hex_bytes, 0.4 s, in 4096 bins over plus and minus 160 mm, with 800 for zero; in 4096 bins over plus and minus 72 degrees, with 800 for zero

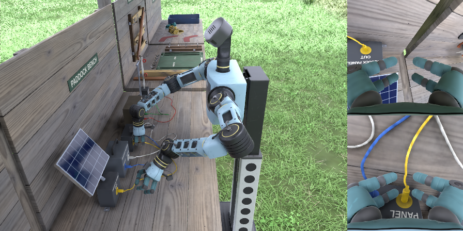R -228 947 1351, -1 100 0, 11 0 -99, 26, tips 19 -21 109, 19 21 109, -19 21 109, -19 -21 109. L -173 830 854, -63 70 -32, 28 -18 -94, 25, tips 19 20 109, 19 -21 109, -19 -20 109, -19 21 109. Base. Camera 977, -2 49 87, 100 4 0

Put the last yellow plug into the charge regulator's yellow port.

9E785F5D77CA770802C47800800800800800800800800800800800800800800800800800800C6F800800800800800800800800800800800800800800800
